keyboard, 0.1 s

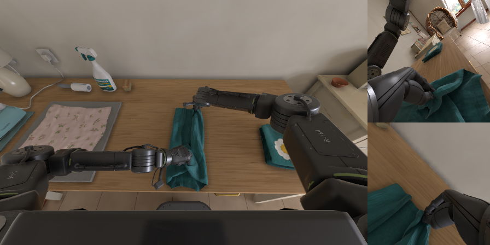R 65 561 497, 0 100 0, -6 0 100, 0, tips 12 35 104, 18 43 105, 3 41 105, -11 38 102, -24 40 92. L 13 538 184, 26 96 11, -89 28 -36, 0, tips 10 -37 103, 19 -41 105, 3 -43 106, -11 -38 103, -23 -40 91. Base. Head 0 54. Camera 1403, 0 81 58, 100 0 0

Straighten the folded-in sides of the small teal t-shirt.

R> a3 f2 L> a4 f3 q1 l1
